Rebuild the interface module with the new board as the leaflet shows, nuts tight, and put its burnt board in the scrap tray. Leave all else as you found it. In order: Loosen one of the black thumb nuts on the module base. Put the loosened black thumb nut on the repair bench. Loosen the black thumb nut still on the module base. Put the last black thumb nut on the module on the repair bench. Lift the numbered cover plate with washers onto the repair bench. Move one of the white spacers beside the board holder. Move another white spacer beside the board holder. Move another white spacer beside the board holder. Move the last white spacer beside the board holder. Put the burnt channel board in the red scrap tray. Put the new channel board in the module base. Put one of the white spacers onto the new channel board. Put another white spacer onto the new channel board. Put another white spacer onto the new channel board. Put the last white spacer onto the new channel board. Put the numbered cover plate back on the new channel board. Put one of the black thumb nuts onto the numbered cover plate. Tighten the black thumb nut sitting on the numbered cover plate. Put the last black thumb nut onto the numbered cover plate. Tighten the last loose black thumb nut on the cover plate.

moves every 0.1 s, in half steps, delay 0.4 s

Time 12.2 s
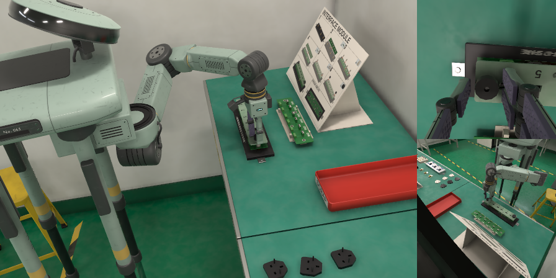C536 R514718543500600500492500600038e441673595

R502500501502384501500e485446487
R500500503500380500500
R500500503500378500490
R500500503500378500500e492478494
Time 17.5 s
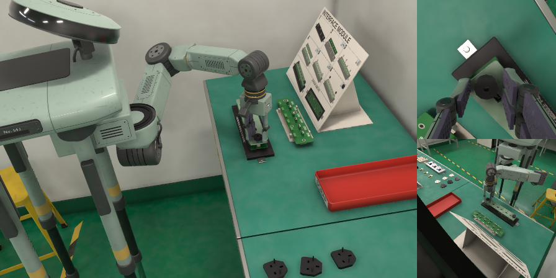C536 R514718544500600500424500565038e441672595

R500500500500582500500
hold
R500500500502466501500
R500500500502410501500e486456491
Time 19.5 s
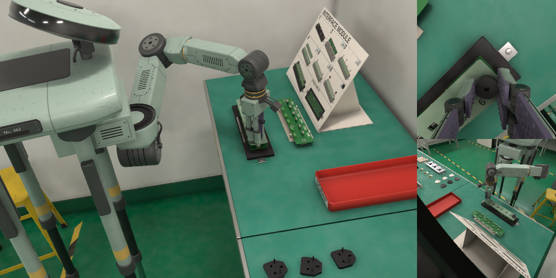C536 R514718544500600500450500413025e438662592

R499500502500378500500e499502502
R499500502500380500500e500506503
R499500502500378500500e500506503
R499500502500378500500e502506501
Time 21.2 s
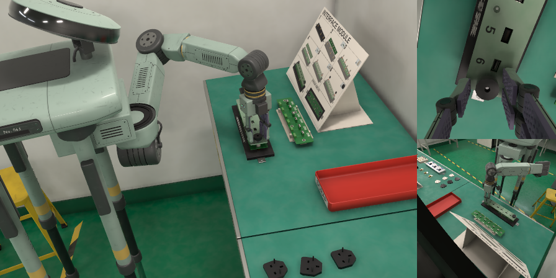C536 R513718544500600500591500542038e436658591

R500500500500622500500e509522505
R502500501500620500500e506512502
R500500500500620500500e500498500
R500502500500620500500e500500500
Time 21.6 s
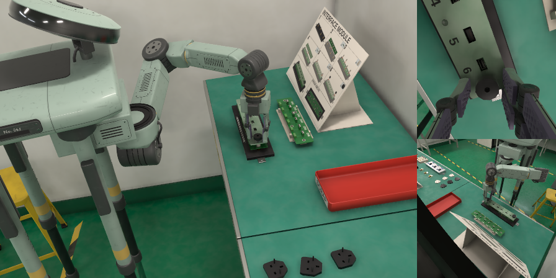C536 R514718544500600500593500464038e439669594

R500500500501622498500e497492497
R501500498500620500500e502504501
R500500500500622500500e500498500
R500500500500622500500e502506501
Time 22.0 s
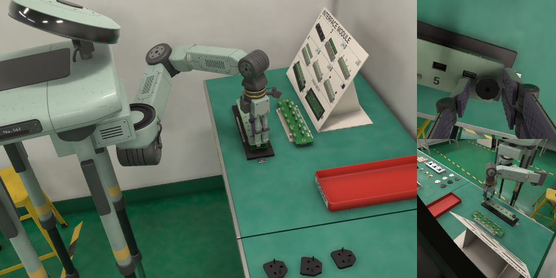C536 R514718544500600500530500405038e441672595

R500500500500618500500e501498498
R501500498500622500500e504508501
R500500500500620500500e500500500
R500500500500620500500e497490497
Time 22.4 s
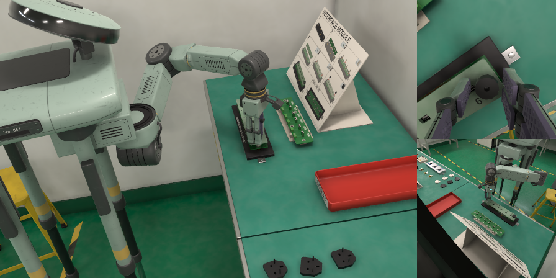C536 R514718544500600500443500418038e441672595

R500500500500620500500e500492497
R500500500500622500500e500500500
R500500500500622500500e502506501
R498500499500620500500e503504500
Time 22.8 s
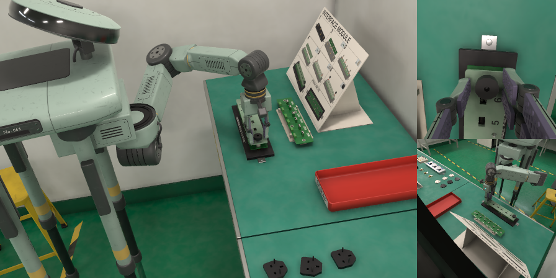C536 R514718544500600500400500492038e441673595

R498500499500620500500e501500498
R500500500500620500500
R500500500500614500482
R500500500500582500500
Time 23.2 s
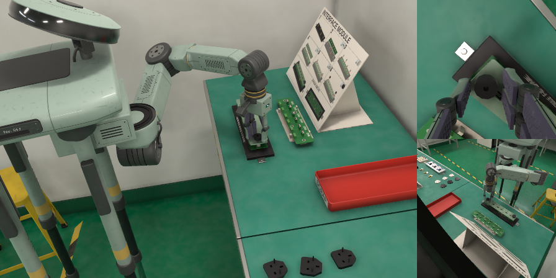C536 R514718544500600500432500573038e441672595

R500500500
R500500500502466501500e494478498
R500500500502410501500
R502500501500384500500
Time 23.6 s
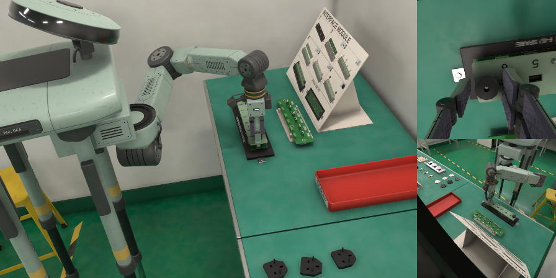C536 R514718544500600500513500599038e442677596

R502500501500378500500
R502500501500378500490e480446486
R502500501500378500500
R500500503500380500500e492478494
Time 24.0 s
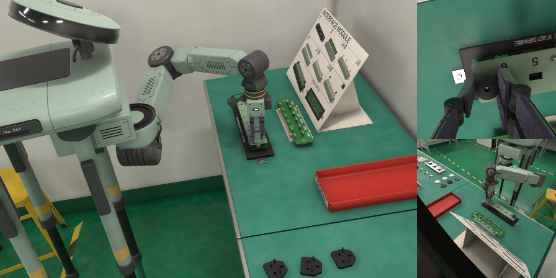C536 R514718543500600500496500600026e442674596

R500500503500380500500e498494499
R500500503500380500500e500500500
R500500503502378501500e500500500
R500500503502378501500e498496499
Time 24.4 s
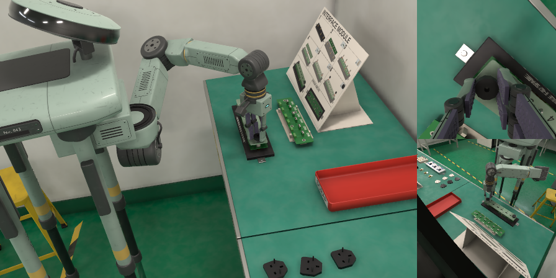C536 R514718543500600500419500559025e438663593

R499500502500380500500e499504502
R499500502500378500500e497492497
R499500502500378500500e498496499
R499500502500380500500e500506503
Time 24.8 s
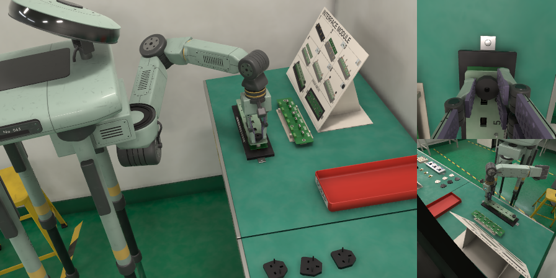C536 R514718543500600500404500474025e438663593

R499500502500380500500e502504501
R499500502500380500500e498496499
R497500500500378500500e497496497
R497500500500380500500e502508501
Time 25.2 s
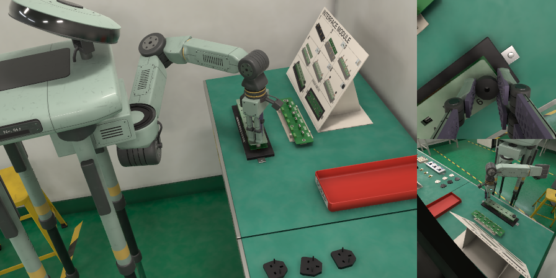C536 R514717544500600500460500408025e438662592

R497500500499380502500e502504501
R498500499499378502500e502500501
R498500499500378500500e502502501
R500500500500380500500e498498499
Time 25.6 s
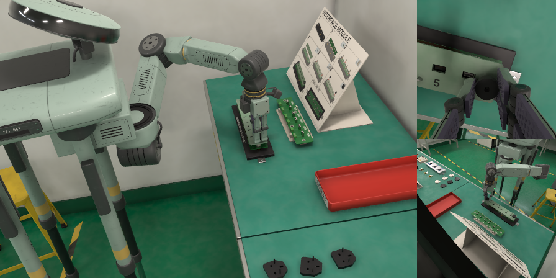C536 R514717544500600500547500412025e437662592

R500500500500386500513
R500500500500418500500
R500500500500460500500
R500500500500484500500
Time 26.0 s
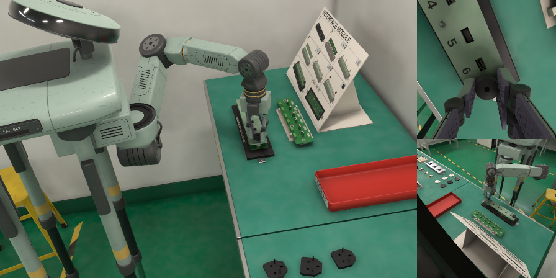C536 R514717544500600500598500481025e438663593

hold
hold
R500500500500550500500e508530512
R500500500500600500500
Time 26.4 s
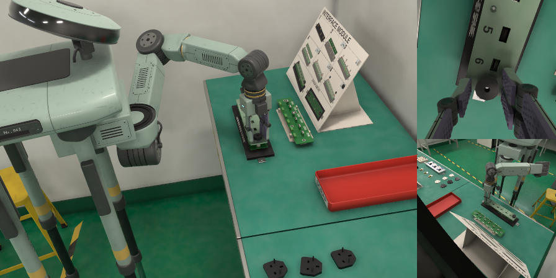C536 R513717544500600500592500540038e436658591

R500502500500618500500
R500502500500622500500
R500500500500622500500
R502500501500620500500e512524505
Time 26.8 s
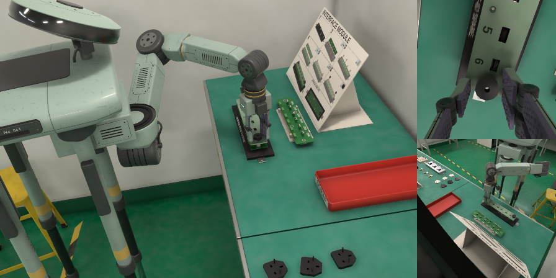C536 R513717544500600500596500528038e437660592

R502500501500618500500e505514504
R500500500500622500500e504500498
R500500500500622500500e500500500
R500500500500620500500e498494499
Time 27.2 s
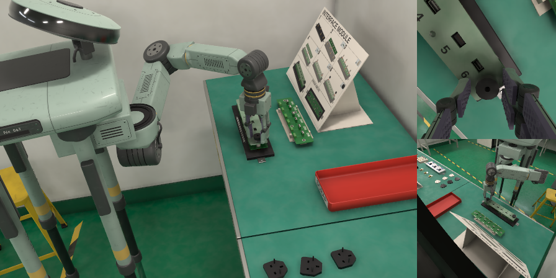C536 R513718544500600500582500443038e440671595

R500500500500622500500e503502500
R500500500500622500500e497496500
R501500498500620500500e504506501
R500500500500620500500e500500500
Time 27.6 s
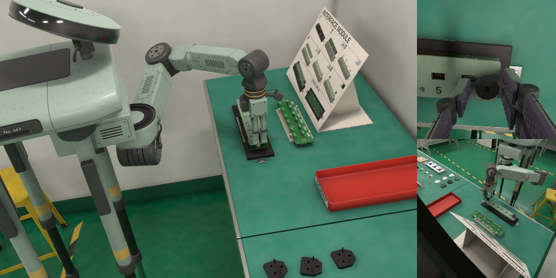C536 R514717544500600500509500400038e441672595

R500500500500620500500e498494499
R500500500500624500500e498494499
R501500498500622500500e499500502
R500500500500620500500e500502500
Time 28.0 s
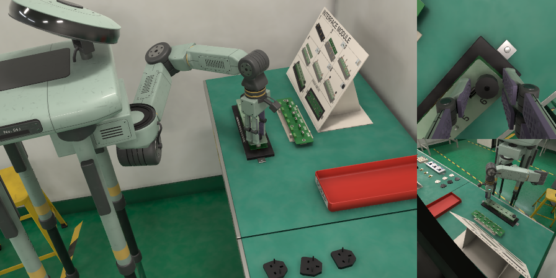C536 R514717544500600500427500431038e441672595

R500500500500620500500e499502502
R500500500500620500500e502504501
R500500500500622500500e498494499
R500500500500620500500e500500500
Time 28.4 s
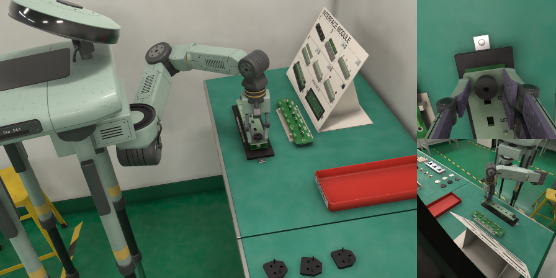C536 R514718544500600500401500514038e441672595

R500500500500622500500
R500500500500614500482
R500502500500580500500
hold
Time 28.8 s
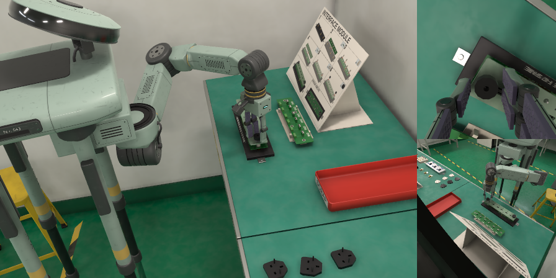C536 R514718544500600500448500586038e441672595

R498500499502470501500e487460494
R499498502502416501500e473422485
R499498502500390500500
R499500502500386500500e485460490
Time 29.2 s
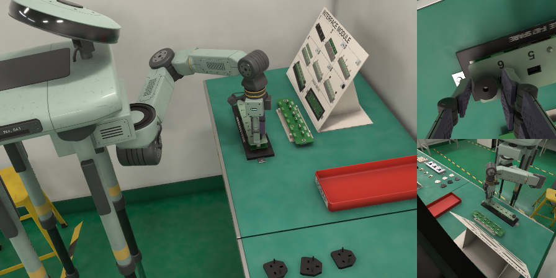C536 R514718544500600500524500597033e443678596

R499498502500384500490
R499498502500386500500e491468489
R499500502500386500500e498490496
R499500502500384500500e501498498
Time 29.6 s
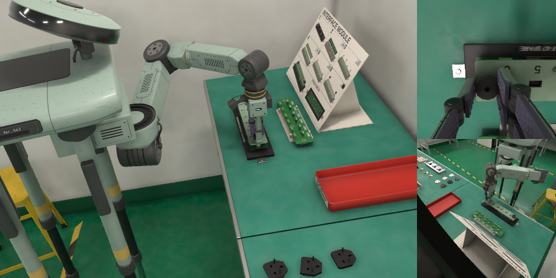C536 R514718543500600500479500598026e439668594

R499498502499386502500e503508503
R499498502500386500500e498496499
R499500502500386500500e498498499
R499500502500388500500e498498499
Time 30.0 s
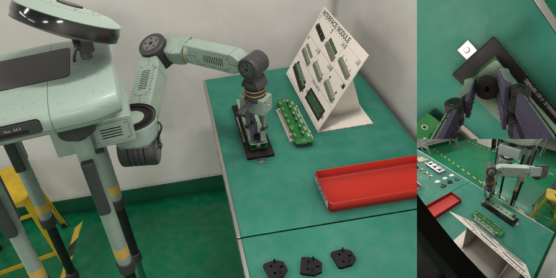C536 R514718544500600500413500549025e438663593

R499500502500386500500e502504501
R499500502500388500500e498496499
R499500502500386500500e498498499
R500500500500386500500e502506501
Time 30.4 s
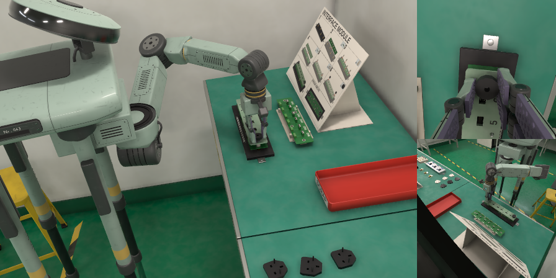C536 R514718544500600500406500467025e438662593

R500500500500386500500e500500500
R500500500500388500500e500498500
R499500502500386500500e497496500
R499500502500386500500e500506503
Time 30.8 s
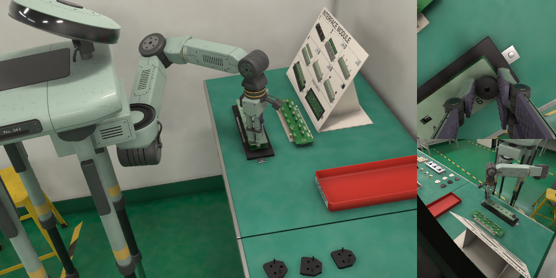C536 R514717544500600500461500408025e438662592

R500500500500388500500e498496499
R500500500500386500500e500502500
R500500500500386500500e500500500
R500500500500388500500e499502502
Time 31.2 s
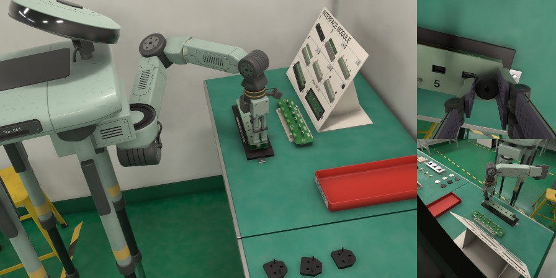C536 R514717544500600500543500410025e438662592

R500500500500388500500e494486495
R500498500500394500500e495482493
R500496500500434500500e500498500
R502492501500476500500e505512504
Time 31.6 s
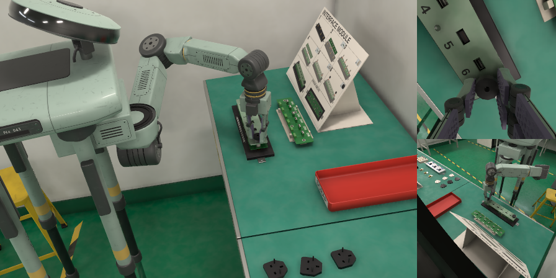C536 R514717544500600500596500472025e438662593

Re505512504
hold
hold
R500500500
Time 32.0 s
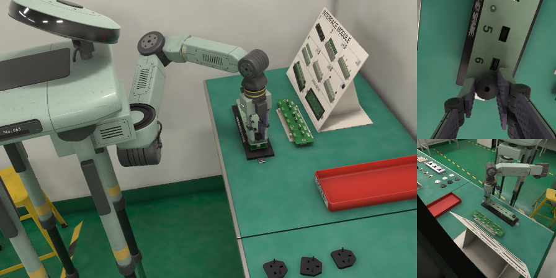C536 R513717544500600500592500540025e437661592

R500498500501504498500
R505484497500514500500
R515472492500532500500
R536476478500566500500
R557490467500594500500
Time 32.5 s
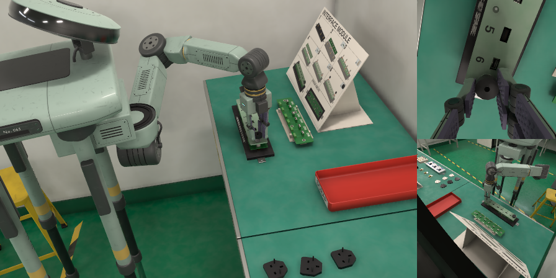C536 R514716544500600500591500542025e438662592

R568502460500610500500e596540489
R563512462501610498500e588544485
R555528465501612498500e574540484
R547546472501610498500e550518484
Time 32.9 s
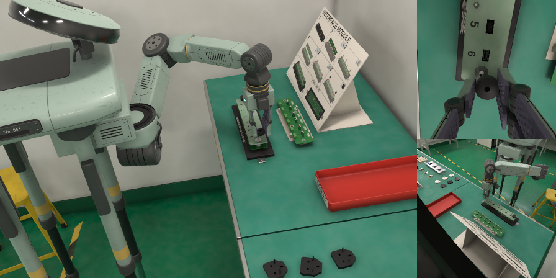C536 R517712542500600500599500517025e443663592

R534562481498612499500e532528493
R519568490498606499500e519546503
R508560494498580499500e510550506
R503542497501550498500
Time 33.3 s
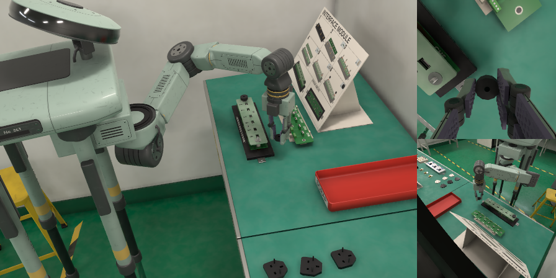C536 R531715534499600500580501439025e462671589

R500520500501522498500
R500508500500508500500
hold
hold
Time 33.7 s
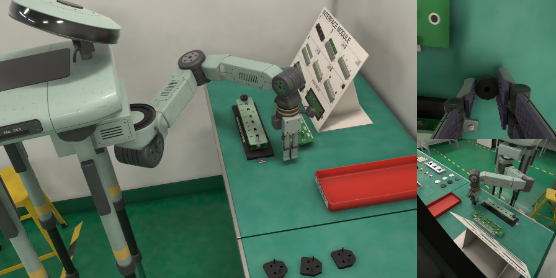C536 R536728531499600500518500402025e468679588

R500500500500500500513
hold
hold
hold
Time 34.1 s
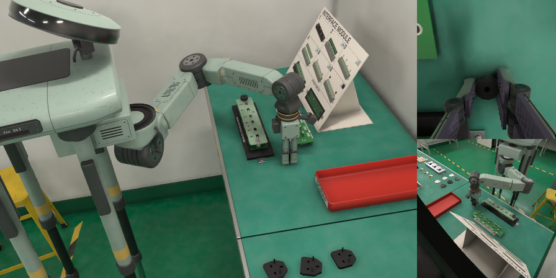C536 R536731531500600500508500400025e468681588

hold
hold
R500498500
R500488500
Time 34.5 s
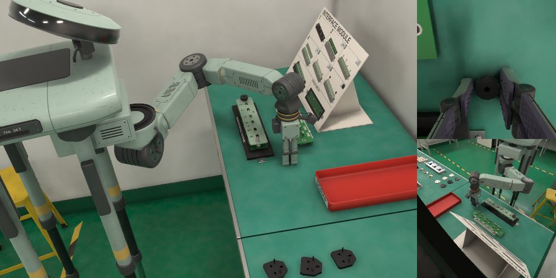C536 R536731531500600500508500400036e468681588

R500472500500502500500
R500454500500520500500
R496442505500542500500e494462495
R489434525500564500500e475456502
R482432550500582500500e455456510
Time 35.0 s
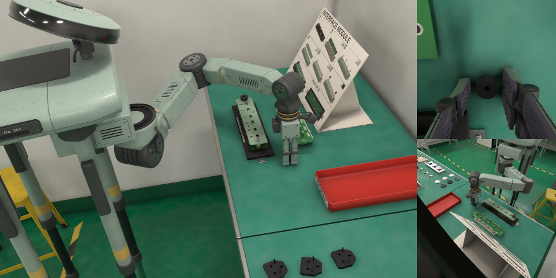C536 R536730531500600500508500400038e468680588

R473454576500592500500e435476521
R464476595500596500500
R458490609499602502500
R459496611500606500500
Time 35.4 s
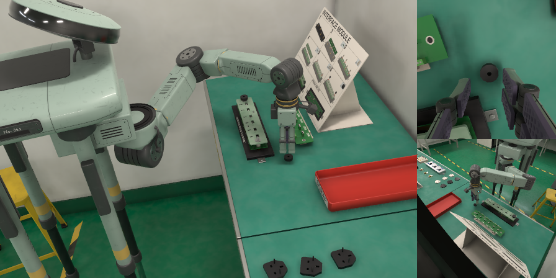C536 R535718533500600500479500402038e465673588

R456500617502610501500
R456502612502606501500
R458502609502600501500e433512512
R461502606503596500500e435494506
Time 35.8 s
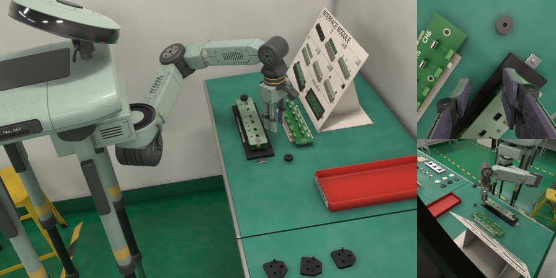C536 R528711551500600500421500439038e451674594

R462500601503596500500e439484501
R462500601502596501500e448494500
R463502597502592501500e454488498
R469512584502582501500e455472494
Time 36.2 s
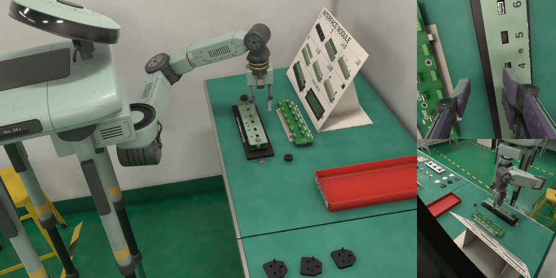C536 R518711576500600499401500513038e436682598

R477520562501566498500e459458489
R487526534501542498500e475472492
R497526510502518501500e490488497
R500524500502506501500e496498499
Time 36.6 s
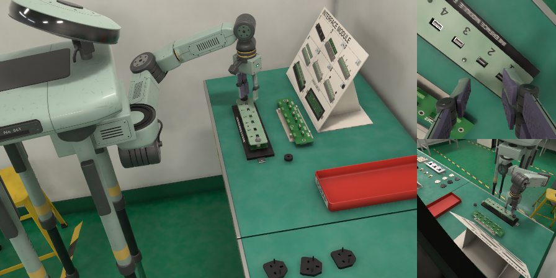C536 R510711597500600500433500574038e424680598

R501518498e497502500
hold
R500502500
hold
